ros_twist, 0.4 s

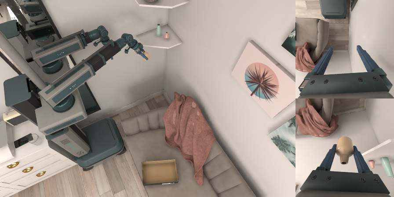R 726 24 1245, 50 -14 -85, 27 96 0, 52. L 474 210 1210, 0 0 -100, -9 100 0, 80. Camera 312 -957 2352, 19 48 -86, 90 -44 -4

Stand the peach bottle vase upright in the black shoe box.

right_twist: {linear: {x: -0.106, y: -0.209, z: -0.005}, angular: {x: 0.02, y: 0.04, z: -0.82}}
right_gripper: {position: 0.046}
left_twist: {linear: {x: 0.000, y: 0.000, z: 0.000}, angular: {x: 0.00, y: 0.00, z: 0.00}}
left_gripper: {position: 0.080}
